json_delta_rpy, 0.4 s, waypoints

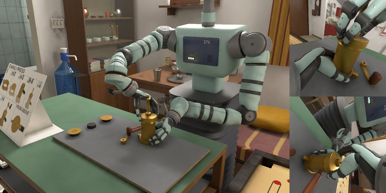R 490 -3 121, 8 36 -93, -96 26 2, 59, tips 11 4 105, 20 76 105, 6 76 106. L 485 3 29, 66 -55 -51, -64 -77 -1, 60, tips 13 -1 106, 21 -71 106, 6 -76 105. Base. Camera 1152 536 494, -73 -61 -32, -64 77 -1

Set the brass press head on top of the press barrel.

{"right": {"position": {"x": -0.2, "y": 0.0, "z": -2.4}, "rotation": {"roll": 0.2, "pitch": -0.1, "yaw": -2.7}, "grip": 0.55, "thumb": {"thumb_x": 3.0, "thumb_y": 36.2, "thumb_z": -7.0}, "index": {"index_x": -1.9, "index_y": -19.5, "index_z": -1.1}, "middle": {"middle_x": -0.3, "middle_y": -19.2, "middle_z": -3.2}}, "left": {"position": {"x": 0.1, "y": 0.6, "z": -1.7}, "rotation": {"roll": -0.4, "pitch": 0.5, "yaw": 0.1}, "grip": 0.56, "thumb": {"thumb_x": 4.4, "thumb_y": -35.0, "thumb_z": -3.0}, "index": {"index_x": -4.6, "index_y": 14.3, "index_z": -1.2}, "middle": {"middle_x": 0.9, "middle_y": 19.1, "middle_z": -3.0}}}
